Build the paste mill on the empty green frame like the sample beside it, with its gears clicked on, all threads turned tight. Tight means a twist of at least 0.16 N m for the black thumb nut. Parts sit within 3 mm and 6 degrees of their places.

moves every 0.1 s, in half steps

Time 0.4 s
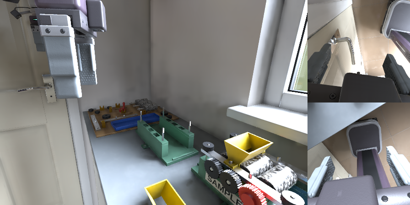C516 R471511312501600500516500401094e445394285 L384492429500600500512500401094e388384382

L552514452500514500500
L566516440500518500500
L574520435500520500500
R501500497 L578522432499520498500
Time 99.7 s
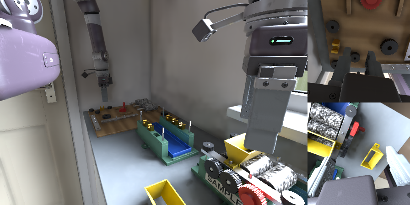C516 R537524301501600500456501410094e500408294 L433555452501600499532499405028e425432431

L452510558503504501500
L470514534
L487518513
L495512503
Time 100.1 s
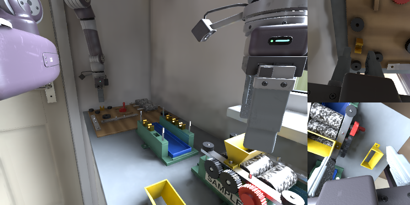C516 R537524301501600500456501410094e500408294 L427559461501600500531500405028e420437435

hold
hold
L498508497
L499520496
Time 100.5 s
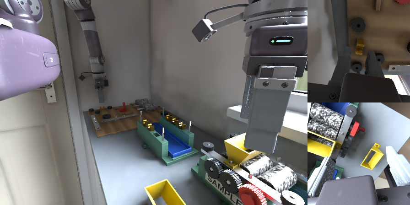C516 R537524301501600500456501410094e500408294 L426560461500600500531500405028e420438436

L499530496
L501536497
L499534498
L499522498
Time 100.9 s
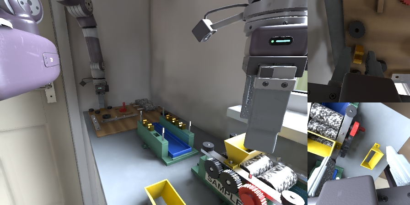C516 R537524301501600500456501410094e500408294 L427568461500600500531500405028e420445438

L499510498
hold
hold
L499498498500500500472
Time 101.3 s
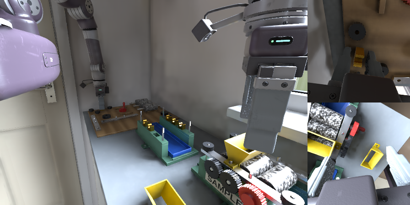C516 R537524301501600500456501410094e500408294 L427569461500600500531500405028e420446438

hold
hold
hold
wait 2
L501486494
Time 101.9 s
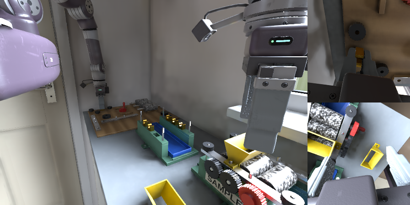C516 R537524301501600500456501410094e500408294 L427569461500600500531500405013e421446438

L505476490500504500500
L517474472500512500500
L535478451500518500500
L550476431500526500500
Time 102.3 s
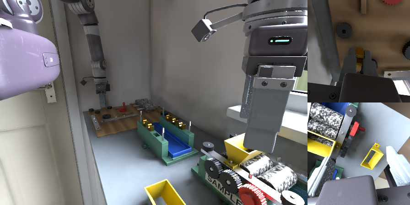C516 R537524301501600500456500410094e500408294 L431565455500600500523500403013e424441435

L560474420500532500500
L563474413500534500500
L563474413499534498500
L563474413497534499500
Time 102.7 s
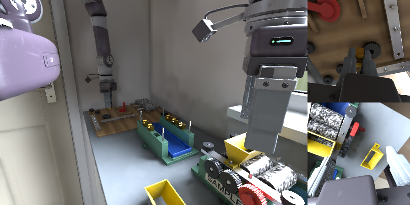C516 R538524301501600500456500410094e500408294 L445559437500600501498501400013e437434424

L563474413497536499500
L562474416500534500500
L564474415500534500500
L564474415500534500500
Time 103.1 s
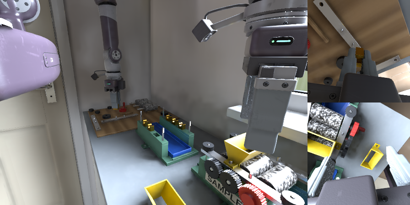C516 R537524301501600500456500410094e500408294 L457555421500600501476501403013e449428410

L563476413498534501500
L563476413497534499500
L562476416499534498500
L564474415499534498500
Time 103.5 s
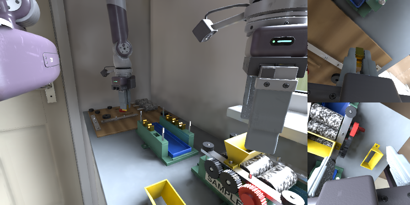C516 R538524300501600500456501410094e500408294 L472549402500600501452501412013e458424393

L566474414497534499500
L564474415497536499500
L566474414499536498500
L566476414500534500500
